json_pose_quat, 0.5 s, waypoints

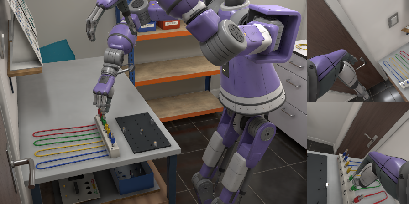R 509 -95 102, 12 14 -98, 62 77 19, 6, tips 15 31 124, 16 61 125, 6 44 75, -10 40 66. L 535 209 497, 0 0 -100, -100 0 0, 96, tips 15 12 123, 21 -106 124, 4 -106 125, -13 -107 122. Base. Camera 765 1156 773, -31 -84 -45, -94 35 -1
{"right": {"position": [0.509, -0.095, 0.102], "rotation": [0.032, 0.331, 0.939, 0.088], "gripper": 0.006, "thumb": [0.015, 0.031, 0.124], "index": [0.016, 0.061, 0.125], "middle": [0.006, 0.044, 0.075], "ring": [-0.010, 0.040, 0.066]}, "left": {"position": [0.535, 0.209, 0.497], "rotation": [0.000, 0.707, -0.707, 0.002], "gripper": 0.096, "thumb": [0.015, 0.012, 0.123], "index": [0.021, -0.106, 0.124], "middle": [0.004, -0.106, 0.125], "ring": [-0.013, -0.107, 0.122]}, "base": [0.000, 0.000, 0.000]}

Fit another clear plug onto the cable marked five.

{"right": {"position": [0.507, -0.097, 0.086], "rotation": [0.030, 0.331, 0.940, 0.082], "gripper": 0.008, "index": [0.015, 0.064, 0.126], "middle": [0.006, 0.043, 0.074], "ring": [-0.010, 0.040, 0.065]}, "left": {"position": [0.536, 0.209, 0.497], "rotation": [0.001, 0.707, -0.707, 0.002]}}
